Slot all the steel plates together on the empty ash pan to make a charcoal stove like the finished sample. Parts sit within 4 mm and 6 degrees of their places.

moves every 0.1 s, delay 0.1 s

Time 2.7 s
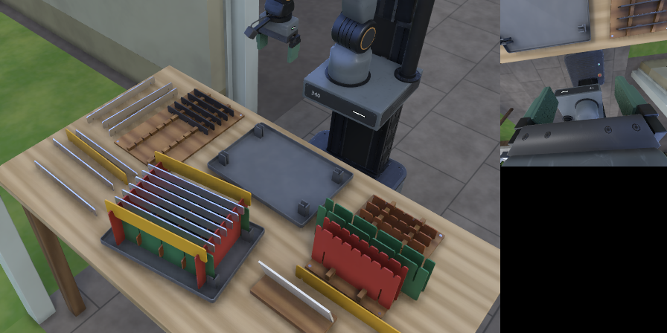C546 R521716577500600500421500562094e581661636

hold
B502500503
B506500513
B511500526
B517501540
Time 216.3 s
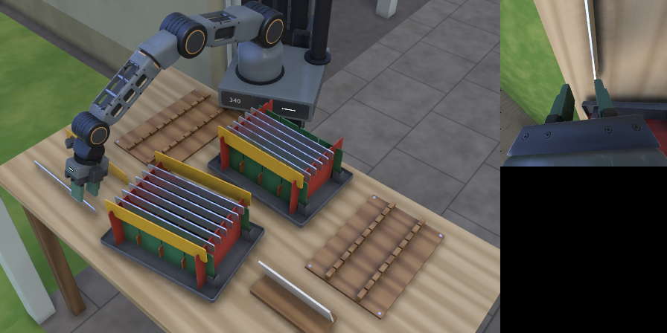C546 R392768489478594474561534571036e458692559

R477506521
R472507526
R469509529
R468511529501500500500
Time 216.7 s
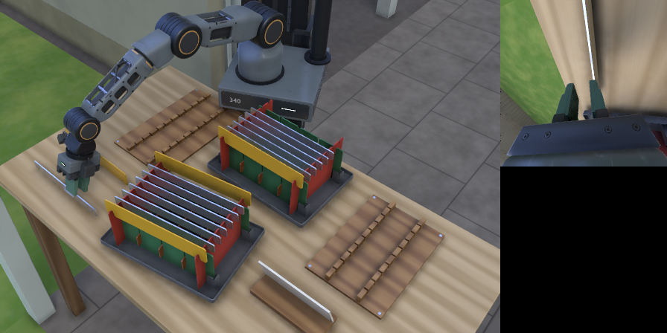C546 R383770496478594474561534571022e454694562

R471514527
R476516522
R485517514
R494518506
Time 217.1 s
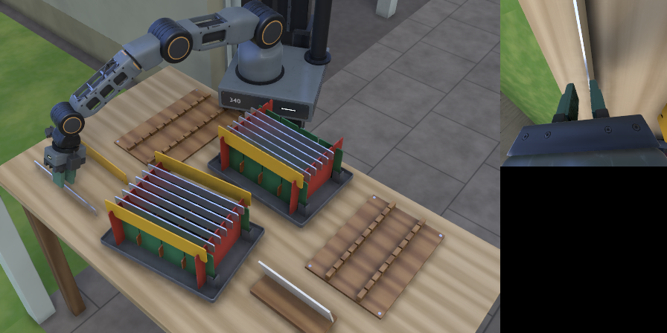C546 R371776508478594475561534572022e447702567

R499517501
R500514500
R500509500
hold
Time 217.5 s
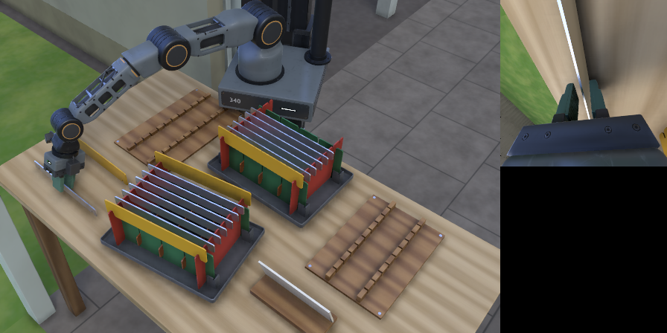C546 R369783509478594475561534572022e446708568

hold
R500500500500500500478
hold
hold
hold
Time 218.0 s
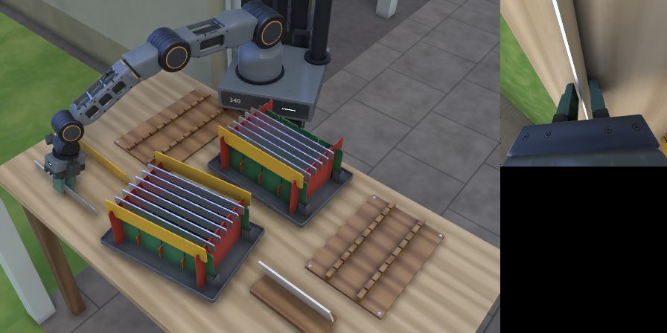C546 R369784509478594475561534572020e446709568

hold
hold
R500498499
R500494500
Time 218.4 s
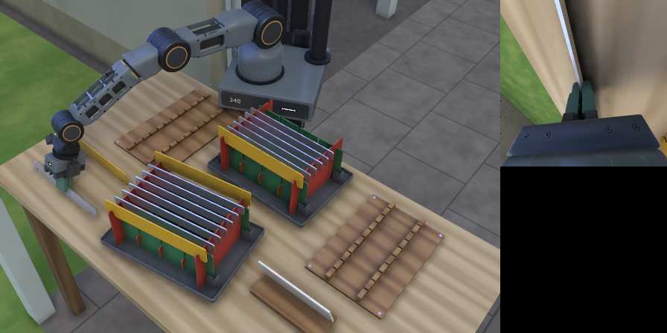C546 R369784509478594475561534572002e446709568

R500489500
R500484500
R500483500
R500490500
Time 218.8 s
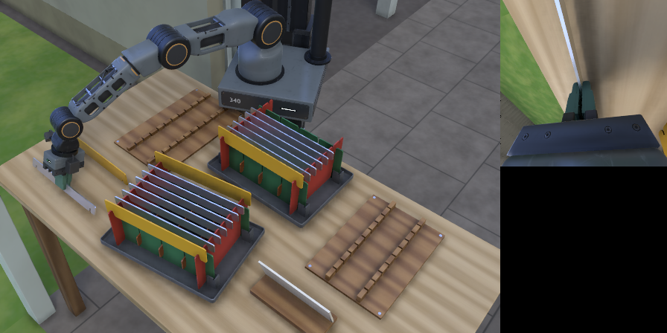C546 R369780509478594475561534572002e446706568

R500496500
hold
hold
R506492501
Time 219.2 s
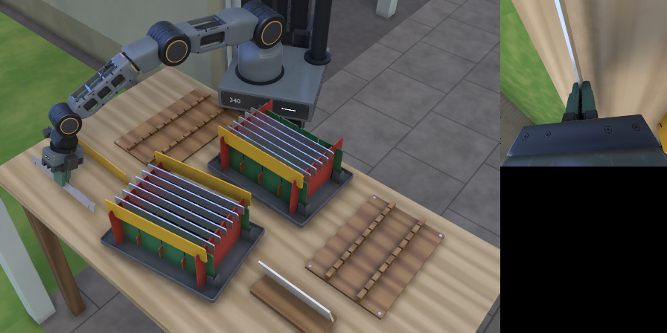C546 R369777509478594475561534572002e446704568

R513483502
R522471504501500499500
R529464506
R533459506502500498500
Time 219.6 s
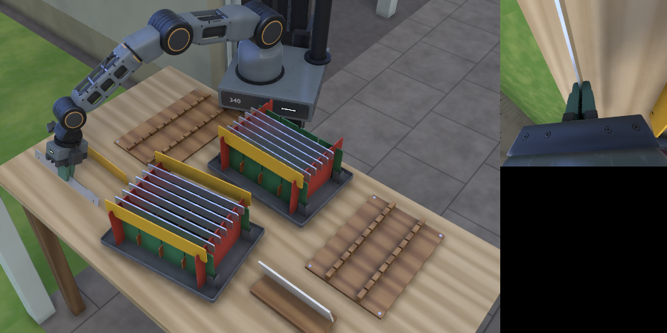C546 R375771510478594475561533572002e449693568

R534457506
R535457506502500498500
R535457507502500498500
R535457507502500498500
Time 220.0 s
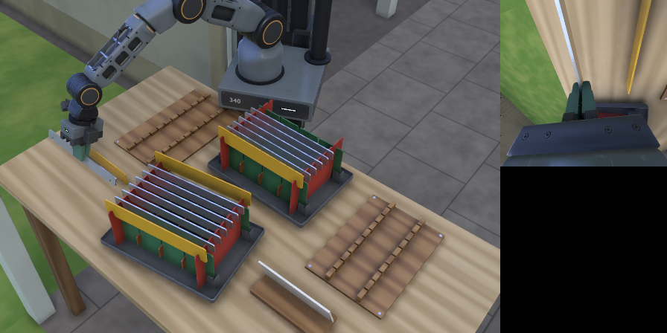C546 R389754513480595477562531572002e459672572

R536458507502500498500
R538461507502500498500
R541463507502500498500
R543466508503500498500
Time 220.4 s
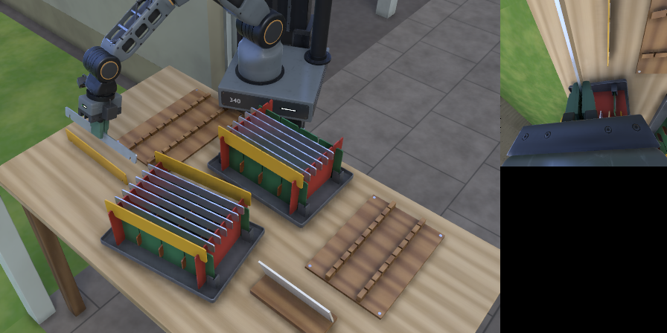C546 R405736516482596479562528573002e472656578

R546470509503500498500
R548475509502500497500
R550478509502500497500
R552483509503500497500
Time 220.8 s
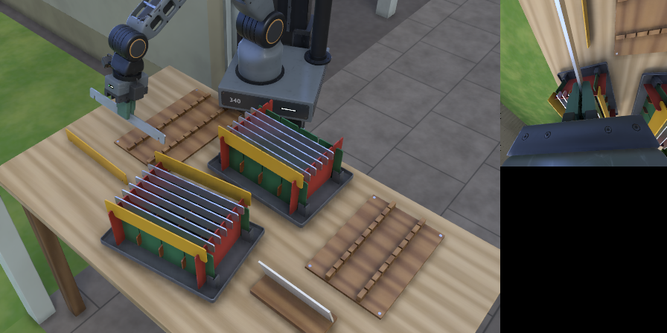C546 R424724519484597482563524574002e486646586

R554487510503500497500
R554492510503500498500
R554496510503500498500
R554500510503500497500
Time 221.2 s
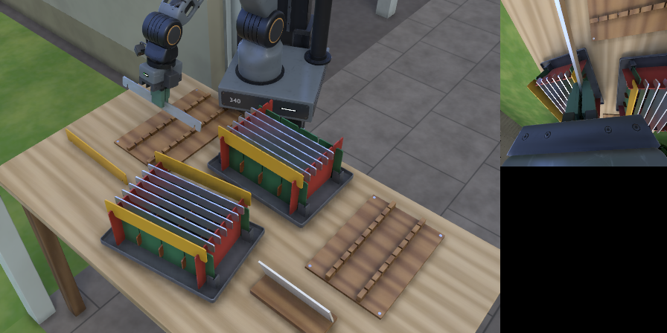C546 R447718524487598486564519575002e498640596

R554503510503500497500
R555505510503500497500
R555508510503500497500
R554510510502500497500
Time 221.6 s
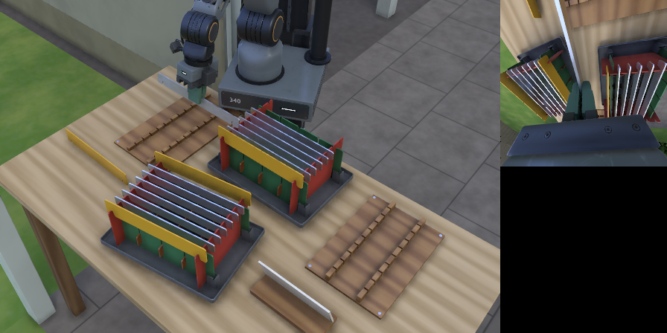C546 R470719528490599490564514575002e506638604

R553512510502500497500
R553514510503500497500
R552517510503500497500
R551519509503500497500
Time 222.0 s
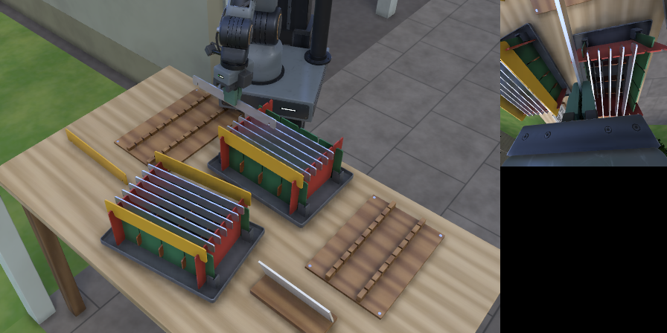C546 R492725532494600493564509576002e509637609

R551521509
R551523509502500498500
R549523510503500497500
R544521509
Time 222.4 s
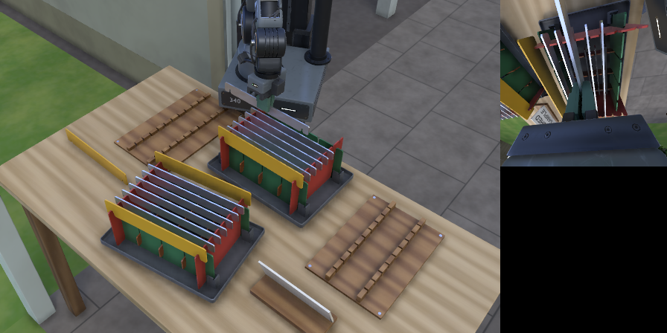C546 R514734536496600497565505576002e510638608

R538519507502500498500
R528514505
R519509503501500498500
R509504501
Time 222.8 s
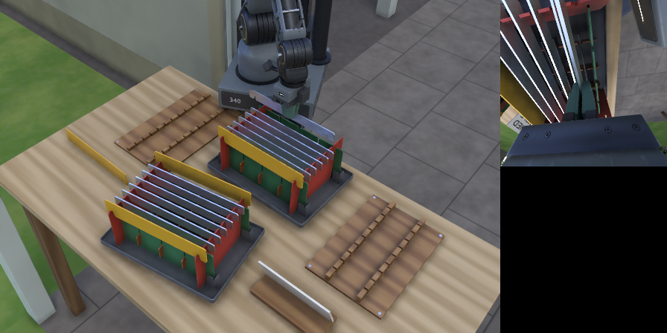C546 R530742539499600500564501576002e513638602

hold
hold
R500499500
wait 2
R501501499
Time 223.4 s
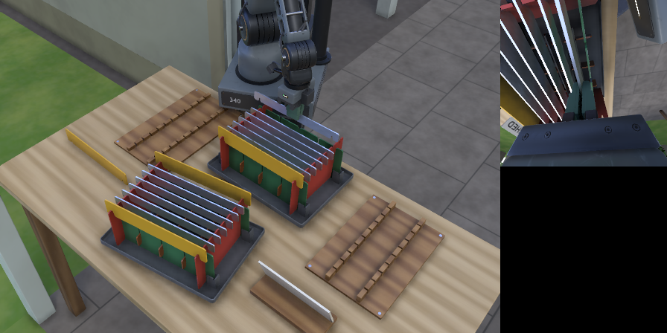C546 R532743539500600500564500576002e513638601

R502502497
R503503497500501500500
R502503497
R502504497
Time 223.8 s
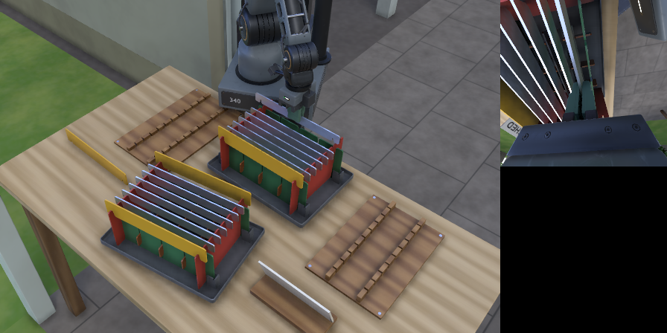C546 R533744538500600500565500576002e514639599

R502505498
R501507499
R500508500
R499510500
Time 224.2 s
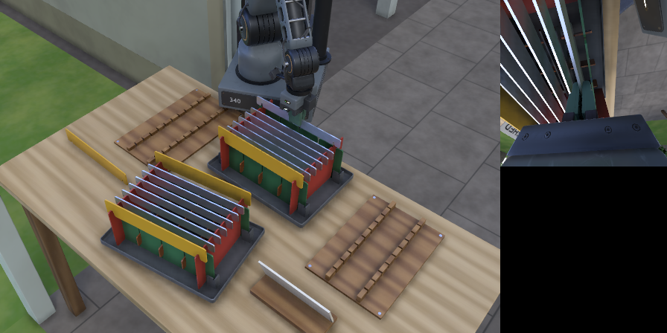C546 R534747538500600500565500576002e515639597

R500512500
R500511500
R500510500500500500513
R500506501
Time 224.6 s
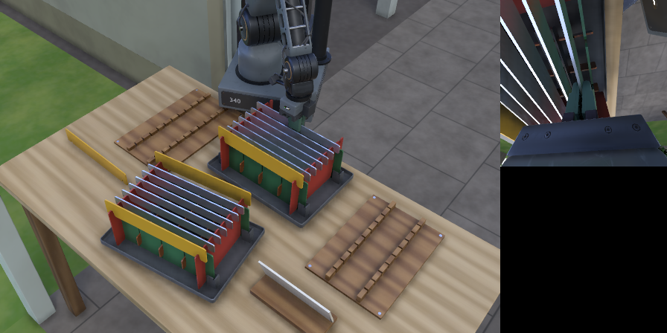C546 R534752537500600500565500576002e516640593

hold
hold
hold
hold
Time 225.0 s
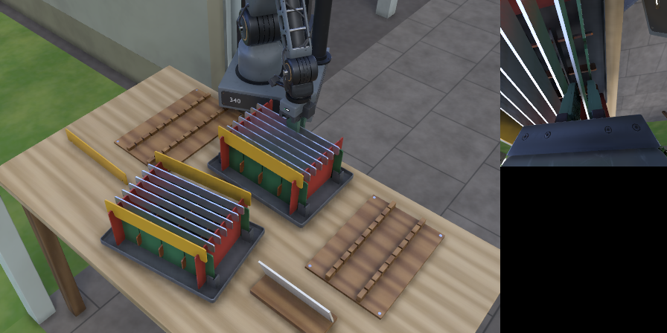C546 R534753538500600500565500576015e517641592

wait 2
R500491500
R498482499500500500521
R489478498
R478479497
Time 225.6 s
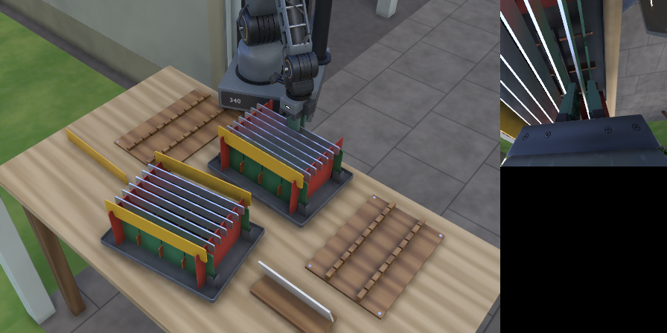C546 R533749538500600500565500576015e516640595

R465483495
R454488494
R448493493
R446497492
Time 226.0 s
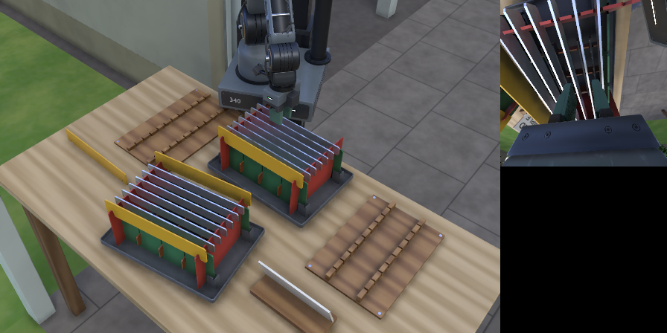C546 R519742536501600500565500576033e511638600

R446499493
R446500493500501501500
R447500493
R446500492
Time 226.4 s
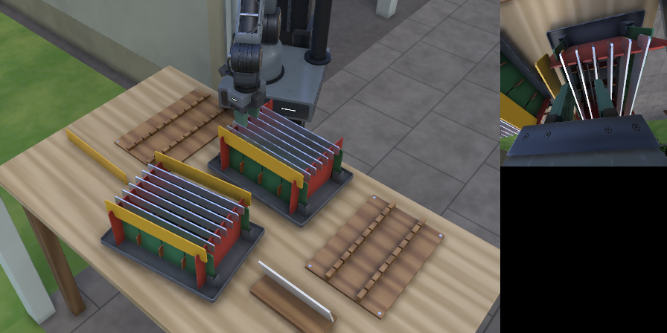C546 R496741533501600500566500575036e507639598

R446501492
R446502492
R446504492
R447506492
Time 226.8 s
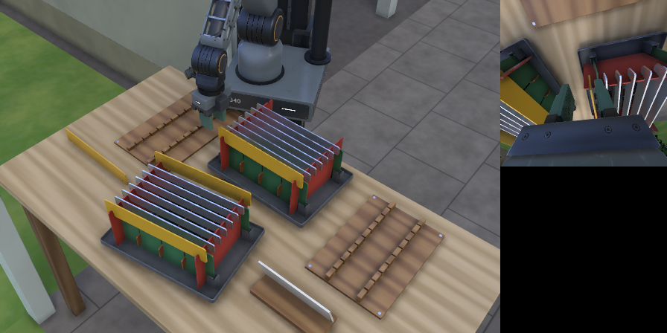C546 R474741530500600500566500575036e501641592

R447508493
R447510493
R447513493500501500500
R448516492
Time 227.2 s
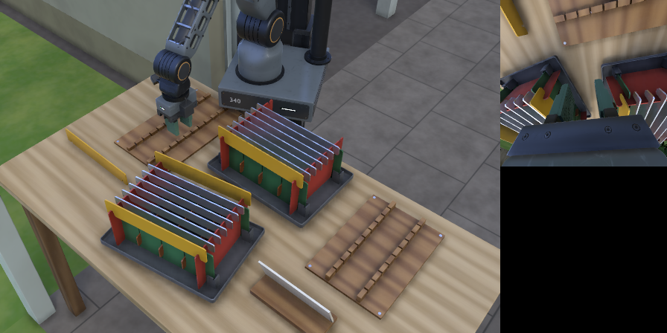C546 R451743527500600500566500575036e490646584

R449518492
R450520492
R450522493
R452524493500500501500
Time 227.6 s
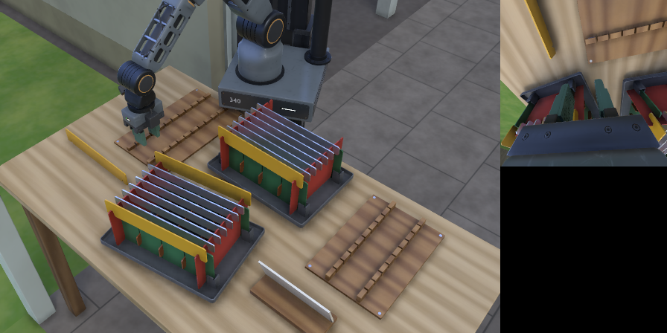C546 R429750524501600500567500575036e477655576

R457523494
R464521495
R474516496
R483511497
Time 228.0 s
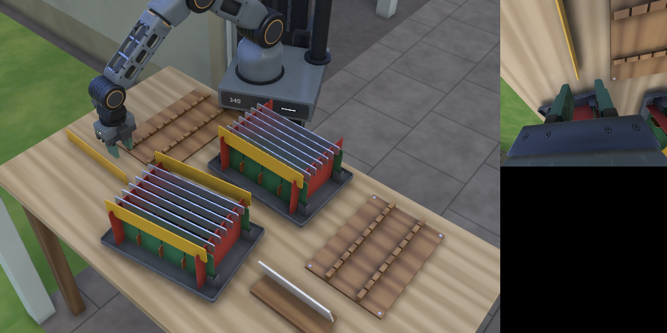C546 R411759522500600500567500575036e464668571

R492505498
R497502499
hold
hold
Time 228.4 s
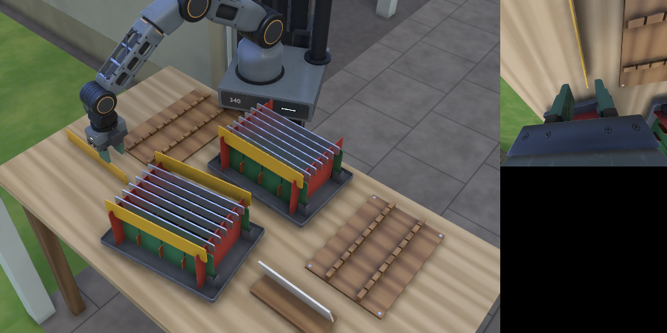C546 R406762521500600500567500575036e461672569

hold
R495502505500500500482
R488504512
R478507520
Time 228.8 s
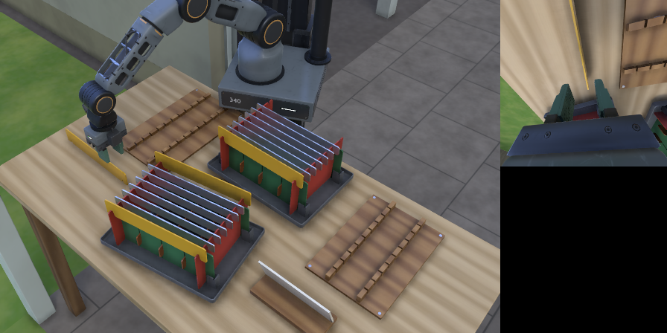C546 R404763522500600500567500575036e461672570

R473509525
R470512528
R470514528
R476516523
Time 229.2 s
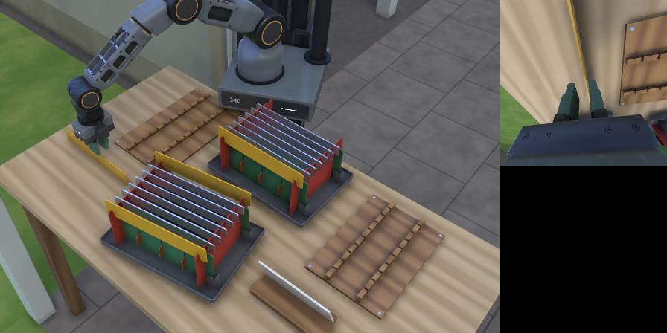C546 R393767533500600500567500575018e455676574

R483518516
R491519508
R497518503
R500516500
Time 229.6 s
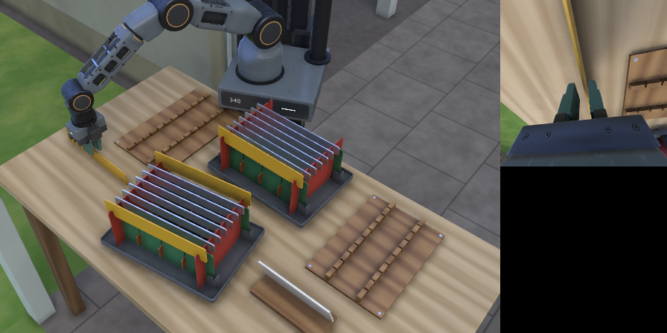C546 R386775539500600500567500575018e449682576

R501514500
R500509500
hold
R500500500
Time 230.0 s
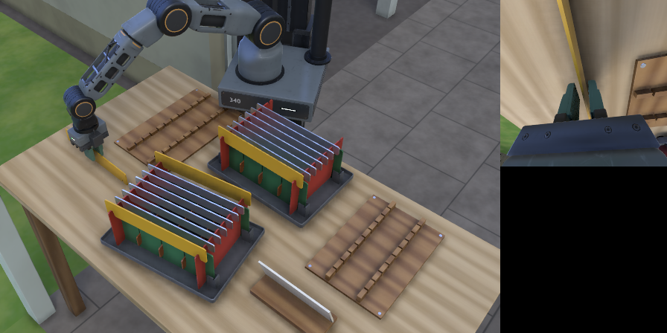C546 R386780539500600500567500575018e448685575

R501500500499500500482
hold
R500500500500500500500
hold
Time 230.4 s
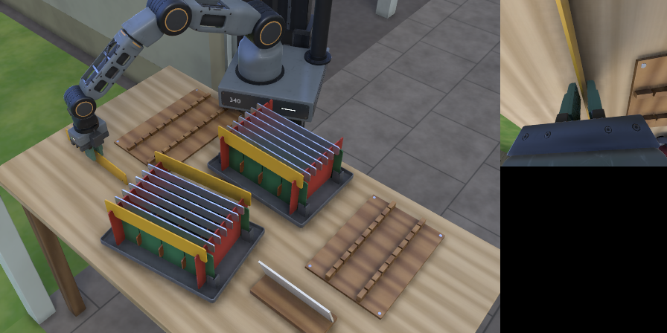C546 R386780539500600499567501575010e448685575

hold
hold
R500499500
R500494500
R500489500
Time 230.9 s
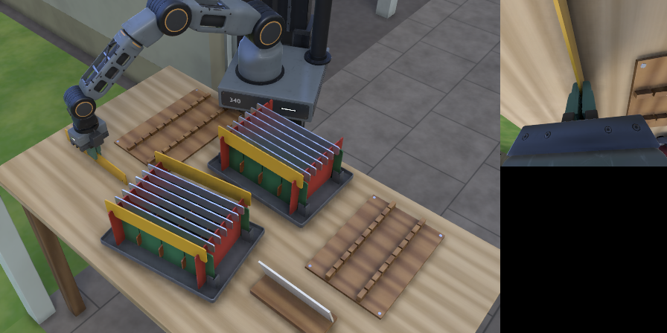C546 R386780539500600500567500575003e448685575

R500484500
R500483500
R500488500
hold
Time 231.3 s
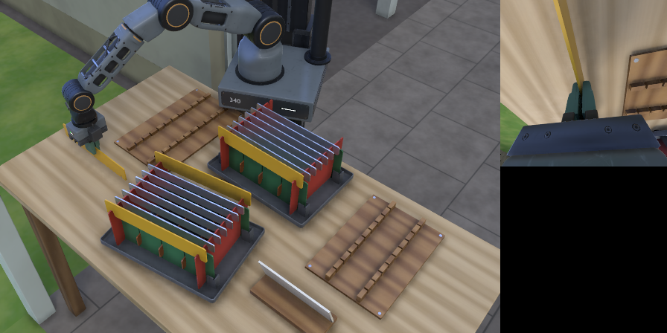C546 R386774539500600500567500575003e449682576

hold
hold
R507492500
R516484500
R528473501
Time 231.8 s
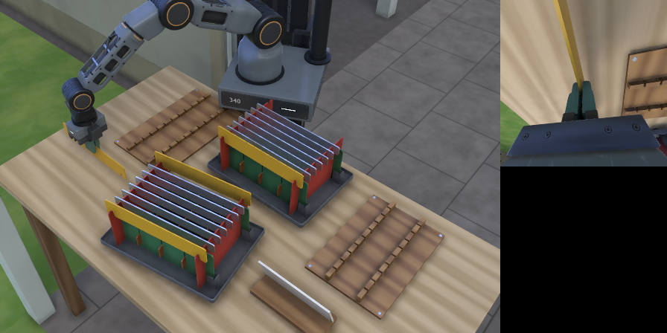C546 R387773539500600500567500575003e450680576

R536466501
R540462502
R542461502
R544461502
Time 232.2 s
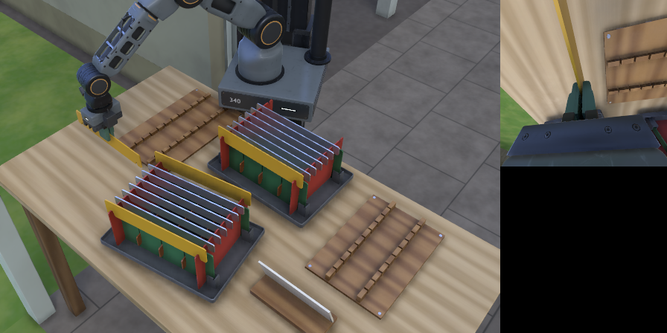C546 R401760539499600499567501575003e461665579

R546463501
R547466502
R549469502
R551472502500499500500
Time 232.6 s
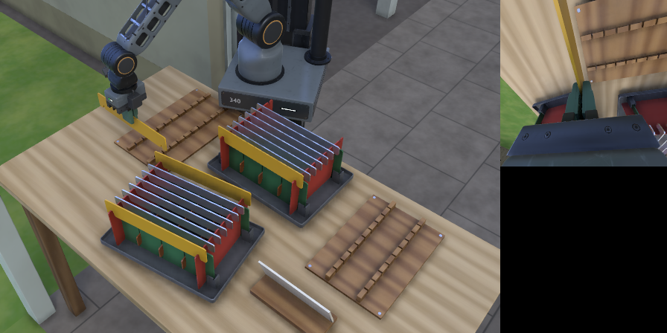C546 R421745540499600499567501575003e477650585

R552476502
R554481502
R556485502
R557490502
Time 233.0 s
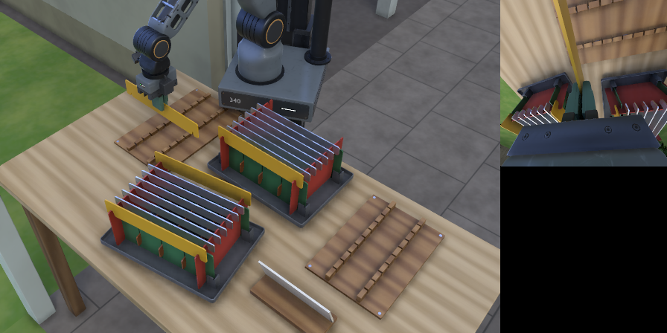C546 R443735541499600499566501575003e493642594

R557494502501499499500
R557497502
R557499502
R558501502
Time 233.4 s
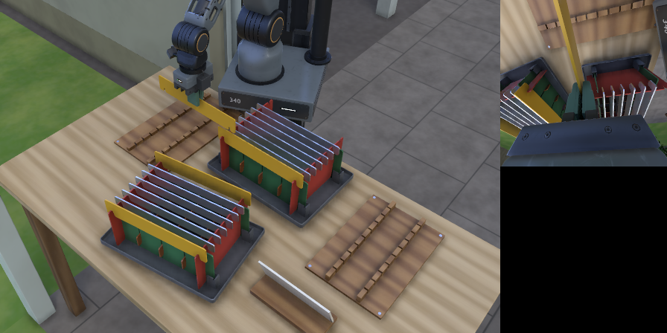C546 R467732541499600500565501576003e504638603

R558502502
R557503502
R557504502
R558505502
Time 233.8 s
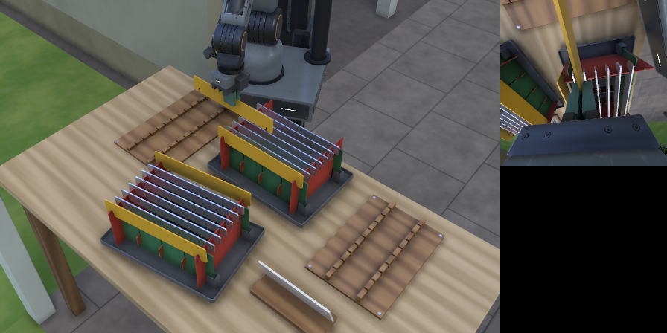C546 R492733542499600500565500576003e509637611

R557505502
R557506502
R556507502
R553508501500499500500
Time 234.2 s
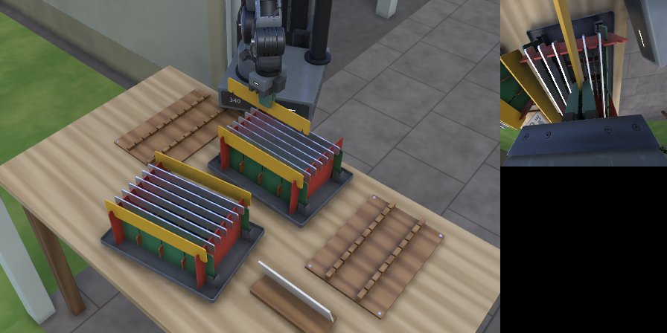C546 R516736543499600500565500576003e510637612

R546507501
R534505501
R522502501500500499500
R511500500
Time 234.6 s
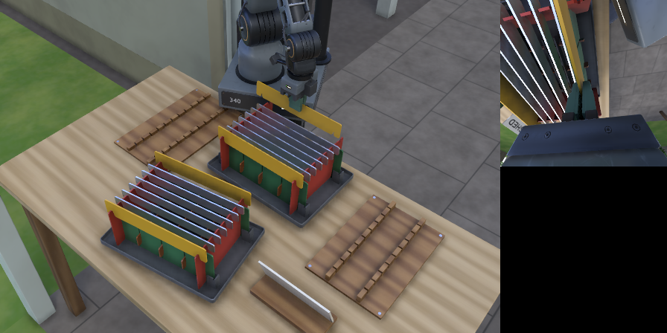C546 R535739544499600500565501576003e512638606

hold
hold
hold
hold
R502503499
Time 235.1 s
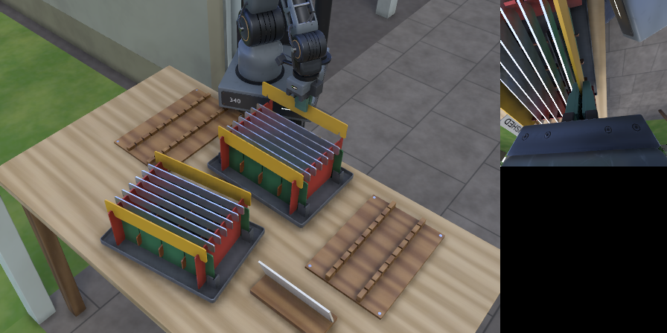C546 R538740544500600500565500576003e513638606

R503507499
R502509499500500499500
R501509500
R500510501
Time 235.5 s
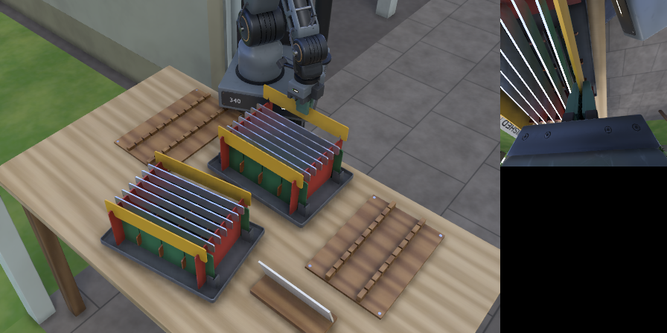C546 R539742544500600500565500576003e514638603

R500511501
R500511500
R500512500500500500512
R499508501
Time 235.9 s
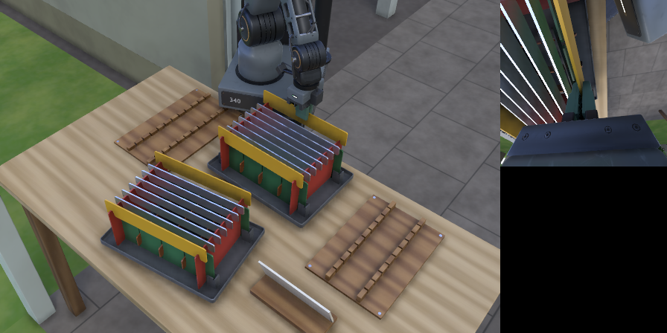C546 R539747543501600500565500576003e515639600

hold
hold
hold
hold
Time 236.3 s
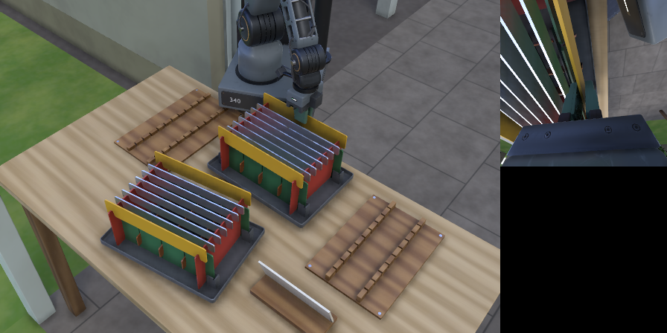C546 R539749544501600500565500576014e516639598

hold
hold
R500491500
R500481500500500500540
R499471504500500500540
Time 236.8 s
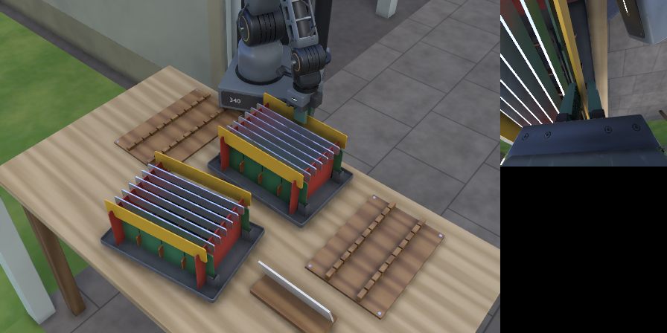C546 R539748544501600500565500576015e515639599

R497464509500500500540
R495458515500500500540
R494456519500500500540
R495460519500500500534
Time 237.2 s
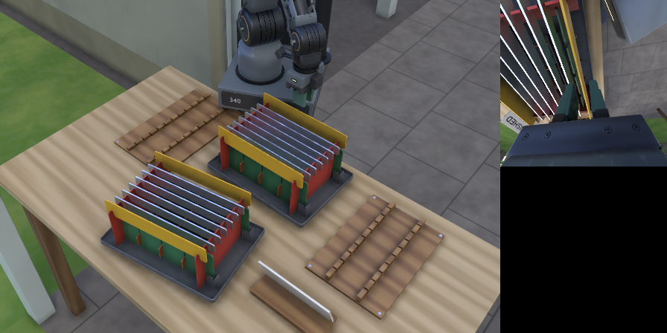C546 R538733548501600500565500576026e510637613

R495467516
R496476511
R498485507
R499493504
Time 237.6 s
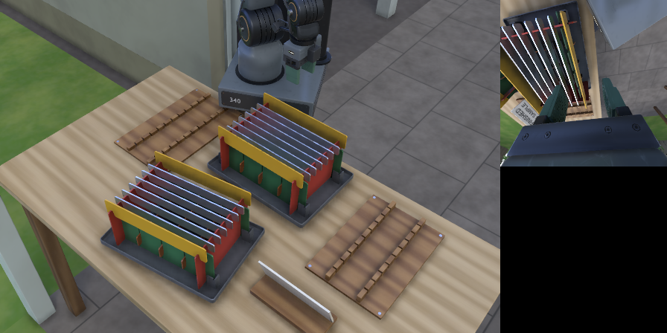C546 R535719555501600499565500576060e503639627

hold
R500500500
hold
hold
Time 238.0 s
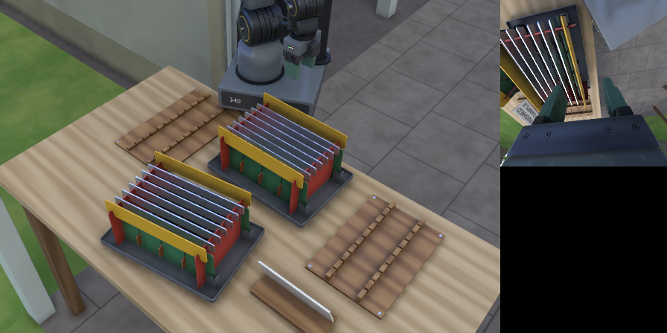C546 R535717556501600500565500576060e503639629

hold
hold
hold
hold
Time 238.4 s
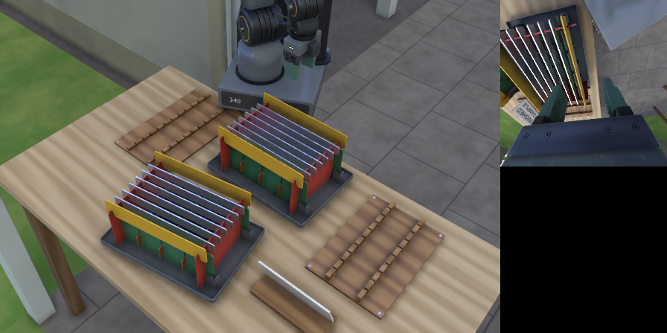C546 R535717556501600500565500576060e503639629

hold
hold
hold
